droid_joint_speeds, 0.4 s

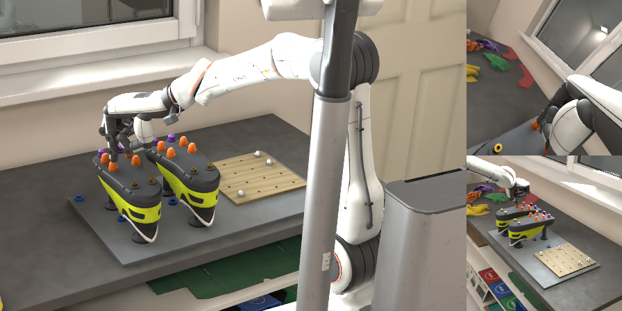R joints -13 4 113 59 33 -92, 627 259 194, 22 22 -95, 67 67 31, 0, tips 30 62 114, 25 67 176, 9 62 106, -14 57 94, -31 55 85. Torso joints 394. Base. Camera -916 758 981, 80 -42 -44, -45 -89 4

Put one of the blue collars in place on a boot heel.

[0.00, -0.06, -0.09, -0.26, 0.08, 0.25, 1.00, 0.000, 0.000, 0.000, 0.002, -0.003, -0.001, 0.000, 0.000, 0.000, 0.000, 0.000, 0.000, 0.000, 0.000, 0.000, 0.002, 0.000, 0.000, 0.000]
